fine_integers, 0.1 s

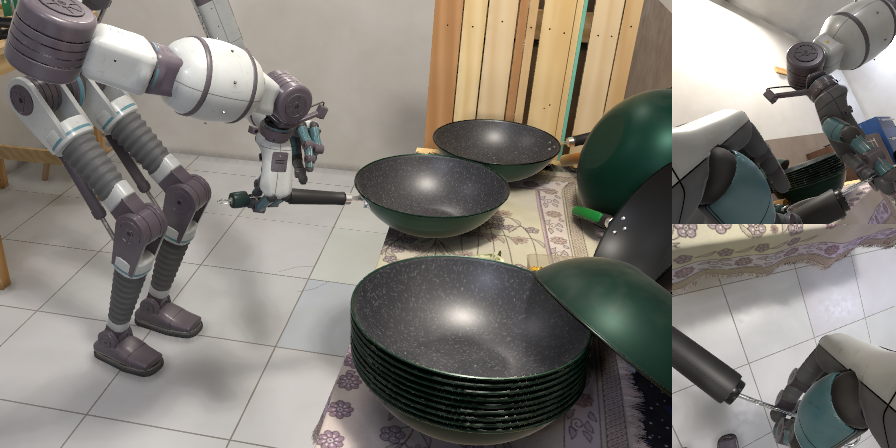R 527 -197 686, -64 34 -69, 43 -58 -69, 0, tips 20 52 151, 30 66 154, 6 63 154. L 575 -63 704, 47 -69 -55, -52 28 -80, 15, tips 22 -31 153, 24 -78 154, 9 -54 91. Base. Camera 1251 -1411 1347, -36 81 -46, 91 42 2
52732,-19696,68578,-22593,-9074,6821,0,2022,5197,15120,3043,6640,15434,572,6266,15419,57510,-6256,70360,-11180,23879,-13991,1461,2163,-3090,15266,2357,-7753,15372,857,-5428,9148,0,0,0

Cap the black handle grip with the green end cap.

52736,-19696,68596,-22595,-9075,6819,0,2031,5099,15117,3046,6618,15408,581,6279,15395,57507,-6259,70357,-11179,23878,-13990,1607,2166,-3271,15322,2344,-8091,15439,806,-5474,9250,-1,-8,0
